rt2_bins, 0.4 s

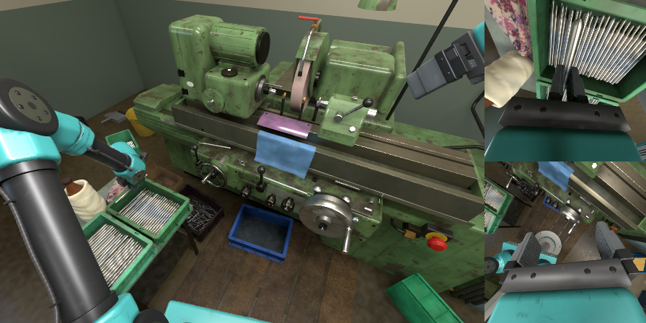R 416 -235 730, 54 18 -82, 44 -89 10, 94. L 513 565 166, 5 19 -98, -29 -94 -20, 10. Camera 50 15 864, 69 13 -71, 18 -98 0

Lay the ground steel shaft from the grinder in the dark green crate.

0 128 128 128 128 128 128 0 123 104 78 116 131 126 255
